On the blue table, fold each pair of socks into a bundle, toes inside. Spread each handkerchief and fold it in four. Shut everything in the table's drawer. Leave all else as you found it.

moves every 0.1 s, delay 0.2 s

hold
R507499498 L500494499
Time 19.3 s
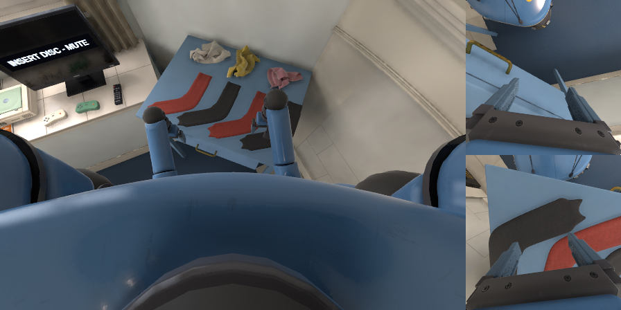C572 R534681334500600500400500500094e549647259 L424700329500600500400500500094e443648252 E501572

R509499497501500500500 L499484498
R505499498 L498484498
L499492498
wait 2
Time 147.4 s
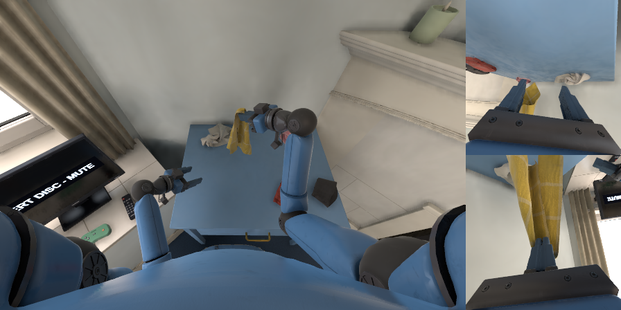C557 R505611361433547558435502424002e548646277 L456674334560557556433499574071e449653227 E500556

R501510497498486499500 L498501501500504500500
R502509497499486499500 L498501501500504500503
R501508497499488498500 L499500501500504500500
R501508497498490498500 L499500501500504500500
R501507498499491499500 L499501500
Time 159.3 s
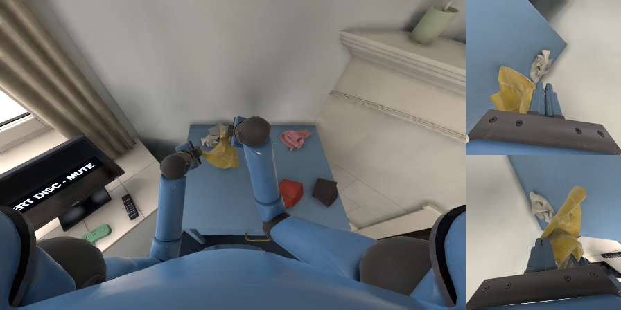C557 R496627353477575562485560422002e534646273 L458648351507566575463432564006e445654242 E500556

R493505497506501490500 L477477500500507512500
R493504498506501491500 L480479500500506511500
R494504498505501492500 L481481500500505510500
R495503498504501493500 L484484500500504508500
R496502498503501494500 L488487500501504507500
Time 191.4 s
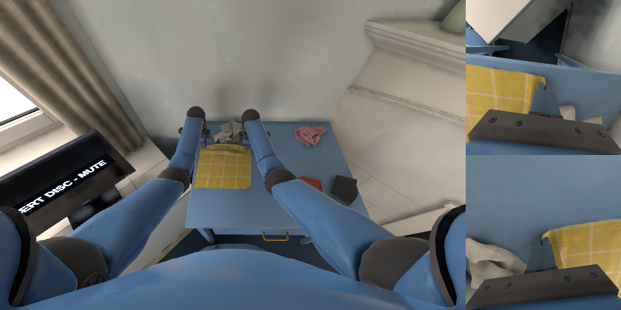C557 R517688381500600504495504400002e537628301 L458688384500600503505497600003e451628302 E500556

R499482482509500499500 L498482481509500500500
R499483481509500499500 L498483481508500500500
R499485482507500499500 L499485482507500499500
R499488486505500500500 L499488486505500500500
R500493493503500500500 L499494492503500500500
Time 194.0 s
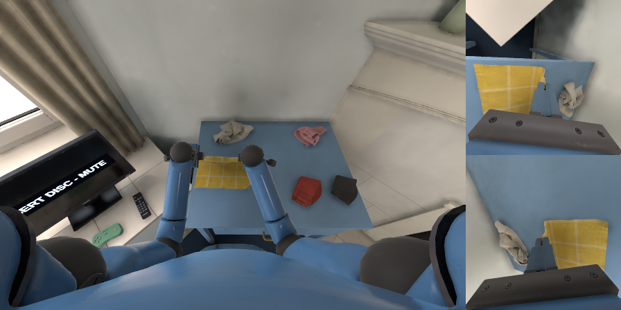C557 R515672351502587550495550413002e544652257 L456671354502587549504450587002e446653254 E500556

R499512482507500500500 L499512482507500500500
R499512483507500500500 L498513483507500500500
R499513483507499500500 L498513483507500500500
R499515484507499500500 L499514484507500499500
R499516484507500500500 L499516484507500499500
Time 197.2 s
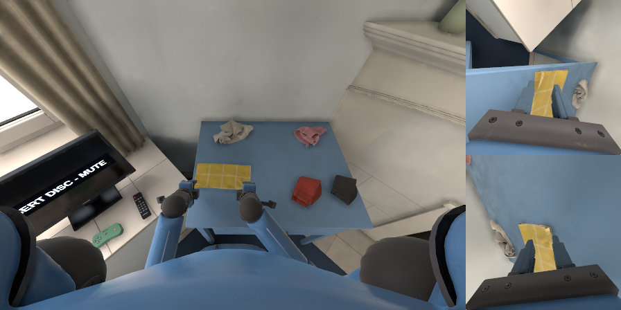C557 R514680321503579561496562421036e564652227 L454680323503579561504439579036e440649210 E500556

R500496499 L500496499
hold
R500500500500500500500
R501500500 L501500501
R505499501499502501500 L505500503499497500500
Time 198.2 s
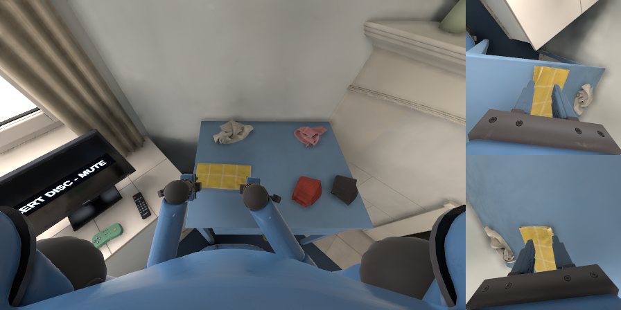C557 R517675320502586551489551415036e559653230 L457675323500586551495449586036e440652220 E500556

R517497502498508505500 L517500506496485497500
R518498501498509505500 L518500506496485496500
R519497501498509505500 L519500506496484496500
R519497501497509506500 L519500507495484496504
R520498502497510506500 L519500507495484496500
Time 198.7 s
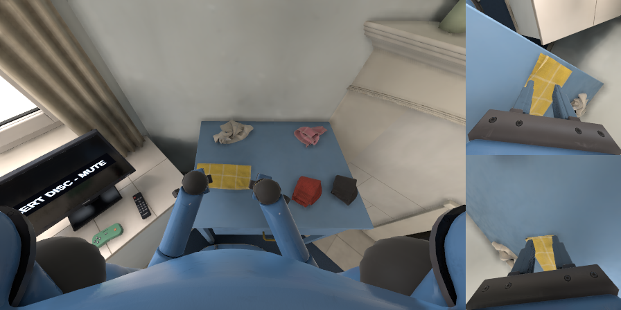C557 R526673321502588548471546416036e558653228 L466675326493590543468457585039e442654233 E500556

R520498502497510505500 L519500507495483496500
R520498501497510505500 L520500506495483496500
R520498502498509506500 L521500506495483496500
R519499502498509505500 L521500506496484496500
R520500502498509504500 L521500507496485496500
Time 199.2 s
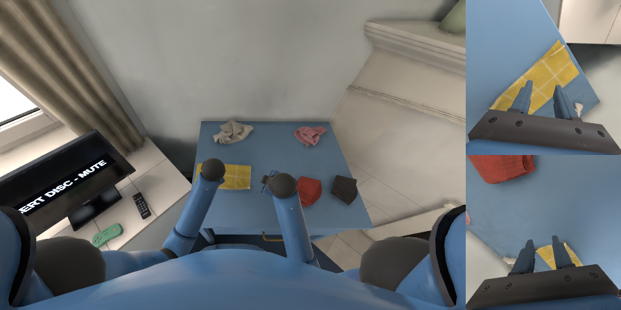C557 R537672322501591542452537421036e556653228 L477675330487594532440467573043e449654248 E500556

R521500502499509504500 L522501507496487496500
R522500503500509504500 L524502508497488496500
R523499503500509503500 L526503509497488497500
R524499503499508503500 L527504509497488497500
R525500503499508503500 L527505509497488497500
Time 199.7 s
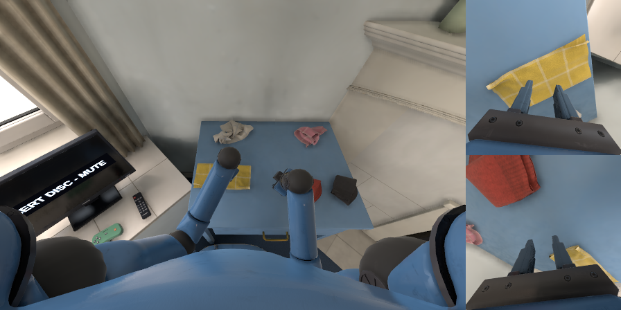C557 R548672323499592540436530430036e553653228 L489676334487597521420477556043e457651260 E500556

R525500503499509504500 L527506509496488497500
R523500503499510504500 L526506509496487496500
R522500503499511504500 L525506508496486496500
R520500503499511504500 L522507506496484496500
R519499503500512504500 L519507505496483496500
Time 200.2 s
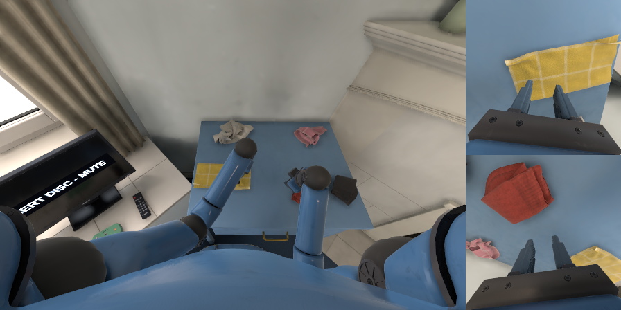C557 R562672325499592538423524441036e551654232 L503679339488599511408485536043e467646271 E500556

R515499502500512505500 L515508504496484496500
R512500501499511505500 L511509502496486496500
R510500501499509503500 L507512500498492497500
R509499501500506502500 L506515500
R507499500500505502500 L505515499
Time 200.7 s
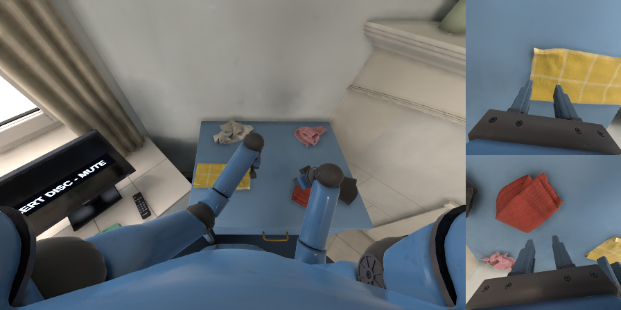C557 R571672327499593537410515459036e551654237 L513684342493600500401493508043e472641278 E500556

R505500500500504502500 L504512499500500500500
R503500501 L502507499
R501500501500501500500 L500502500
R500500500
hold
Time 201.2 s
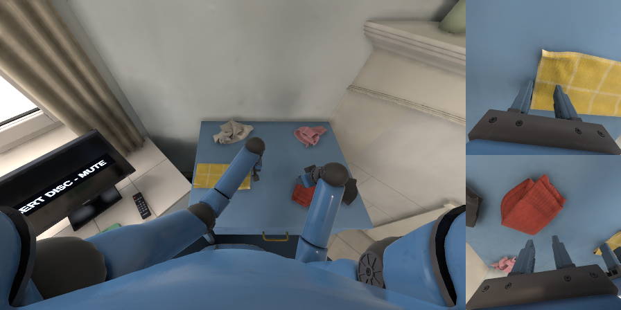C557 R574672327499593537406512467036e552654238 L516690342494600500400494506043e472641278 E500556

hold
hold
L500504499
L501507499501499499500
hold
L500501500500500500500
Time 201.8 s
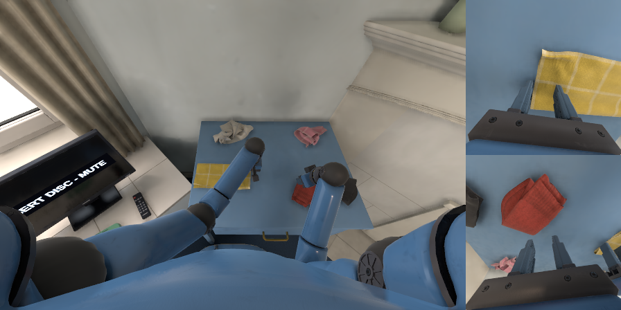C557 R574672327499593537406512467036e552654238 L515691342494600500400494506043e472641277 E500556

hold
hold
hold
L500501500
L499502500500500500494
L498501500
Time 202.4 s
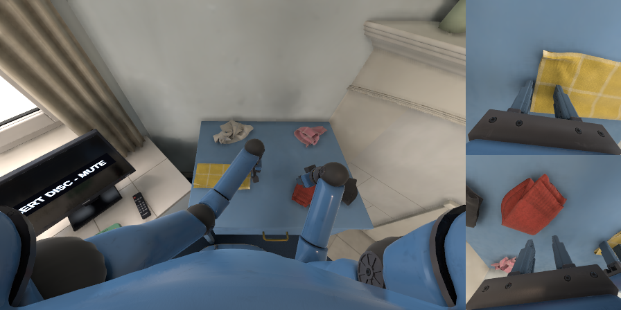C557 R574672327499593537406512467036e552654238 L516693342495600500400495505043e472641277 E500556

L496500500500500500486
L496500500
L496501500500500500492
L495502500
L495503500500500500492
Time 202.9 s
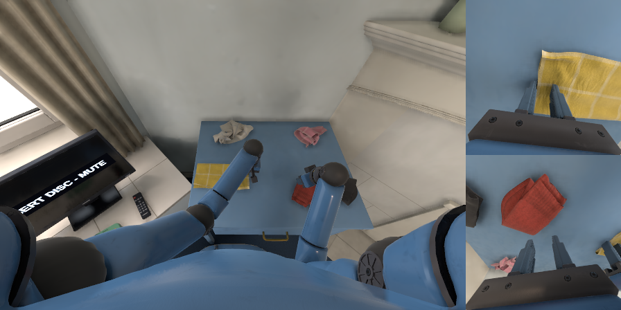C557 R574672327499593537406512467036e552654238 L514693342495600500400495505029e471642277 E500556

L495503500
L495502500500500500494
L495502500500500500494
L495502500
hold
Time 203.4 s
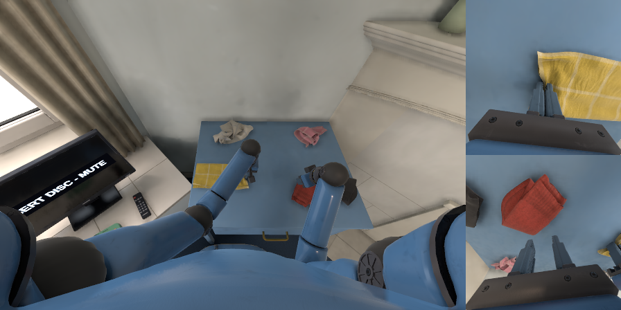C557 R574672327499593537406512467036e552654239 L512693342495600500400495505005e470642276 E500556

hold
L499503499
hold
hold
L499502499
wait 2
L497493500500500499500
L493485500499500497500
L491480500499500495500
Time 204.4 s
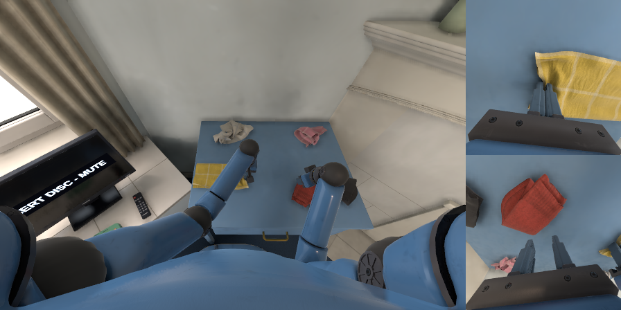C557 R574672327499593537406512467036e552654238 L511693342495600501400495505005e469643276 E500556

L490478500499500494500
L487479500499500493500
L485481500500500491500
L484482501500500491500
L483482501499500492500
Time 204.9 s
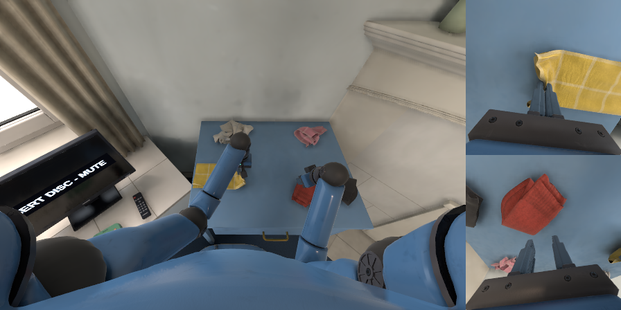C557 R574672327499593537406512467036e552654238 L506683342505600499400505505005e465644275 E500556

L484485500499500493500
L487489500499500495500
L493494501500500497500
hold
hold
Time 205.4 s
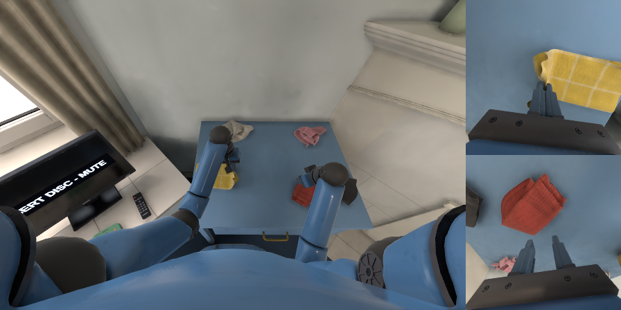C557 R574672327499593537406512467036e552654238 L497675342519598499402519505005e458646274 E500556

hold
hold
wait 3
L493497500500500496500
L485495500499500491500
L479494500499500488500
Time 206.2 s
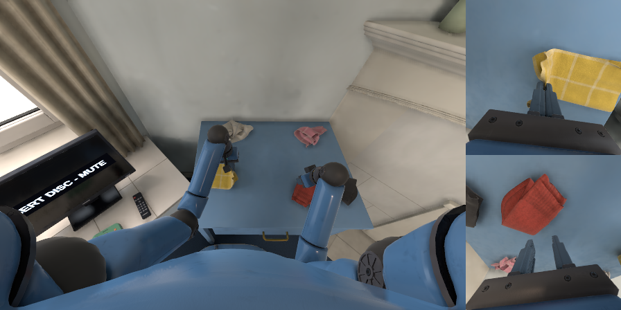C557 R574672327499593537406512467036e552654238 L497674343521598499402521505005e458646274 E500556

L477493501499500487500
L477494501499500486500
L477496501499500487500
L478500501500500488500
L479504501500500490500
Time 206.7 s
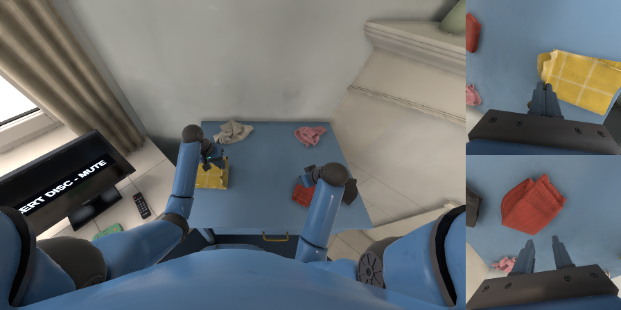C557 R574672327499593537406512467036e552654238 L485671343544590497410544504005e450648271 E500556

L479508501499500491500
L480510501499500491500
L481512501499500490500
L481513501500500490500
L482515500500500491500
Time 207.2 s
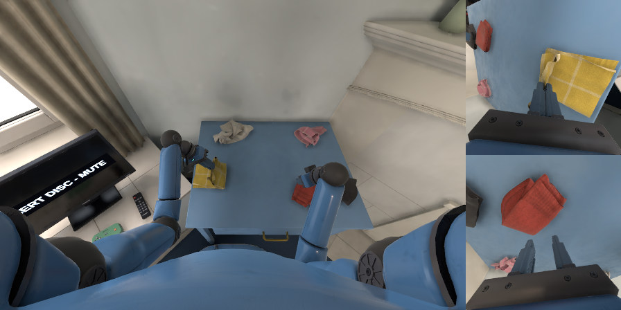C557 R574672327499593537406512467036e552654238 L474675343560580497420560504005e443649269 E500556

L483516500499500491500
L484518501499500491500
L485520501500500491500
L487518500500500493500
L490514500500500494500
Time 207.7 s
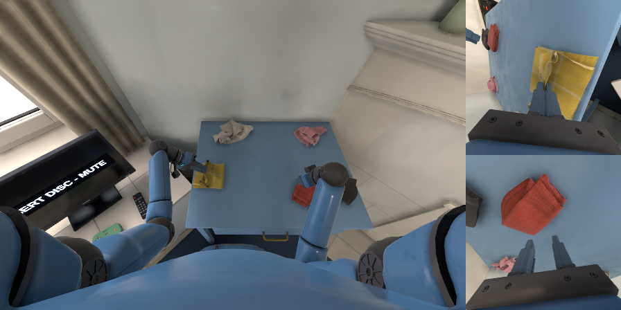C557 R574672327499593537406512467036e552654238 L464684344574567496433574504005e438649268 E500556

L494508500
hold
hold
hold
L498500500499500496500
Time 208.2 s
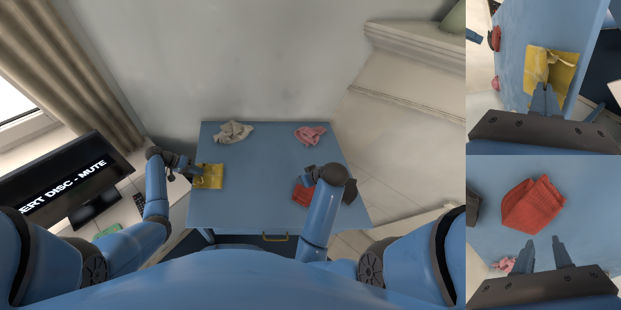C557 R574672327499593537406512467036e552654238 L460689344579562496438579504005e436648269 E500556

L496500500499500492500
L494500501499499489500
L493500501499499487500
L493500500499500486500
L494500500499500486500
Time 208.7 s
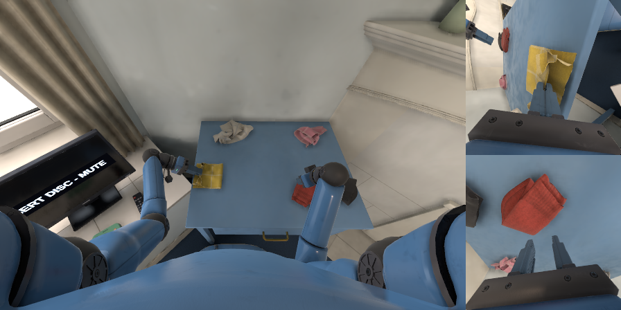C557 R574672327499593537406512467036e552654238 L459689344586551496449586502005e434648271 E500556

L494500501500500489500
L495500500500500492500
L497500500500500495500
hold
hold
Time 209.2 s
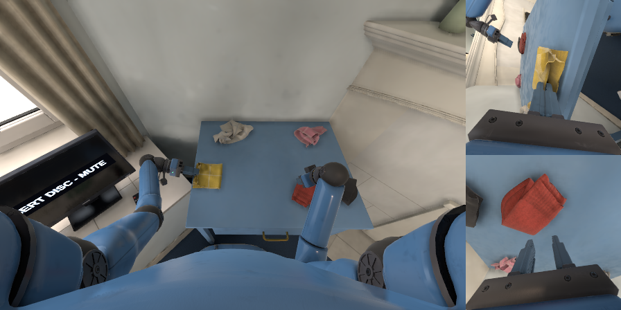C557 R574672327499593537406512467036e552654238 L455689344595532495468595501005e429644277 E500556

hold
hold
L500499499500500500503
L499499499500500500508
L499499500
L498498500500500500504
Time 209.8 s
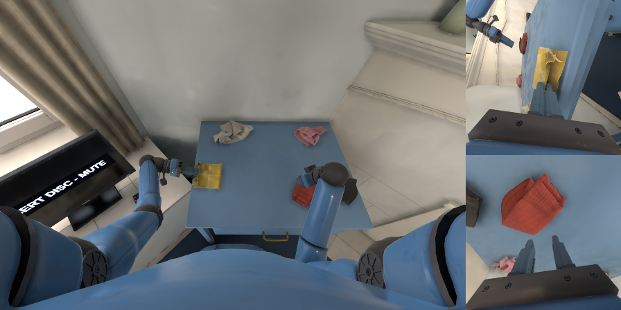C557 R574672327499593537406512467036e552654238 L455689344595531495469595502005e429644277 E500556

L496499500
L494500500
L492499501504497501500
L489500501509493502500
L487500500510492502500
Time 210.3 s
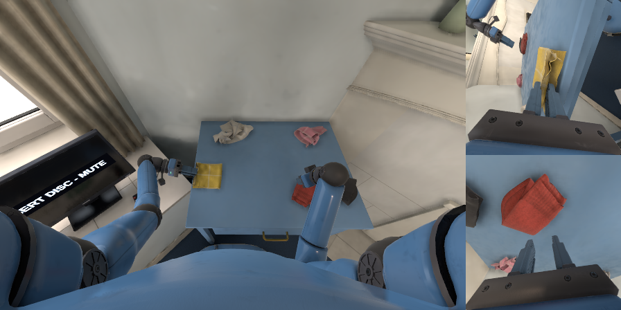C557 R574672327499593537406512467036e552654238 L453689344595531496469595502014e428644278 E500556

L487499499510493502500
L489499500508495503500
L492499501507496504504
L496499502508497509500
L498499502509497514507
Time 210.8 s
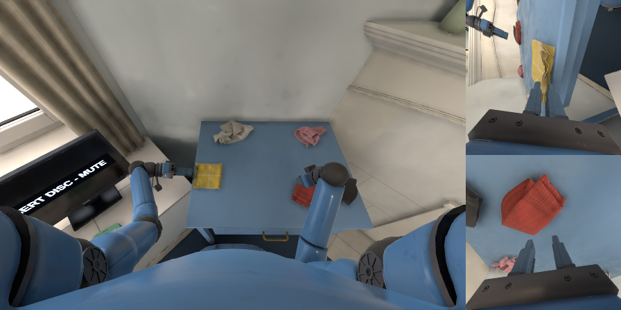C557 R574672327499593537406512467036e552654239 L447688344593535513463592514014e429648269 E500556

L499497501509497515500
L499495501508498515504
L498493502507499514500
L498491502507498513503
L498490502507498512500
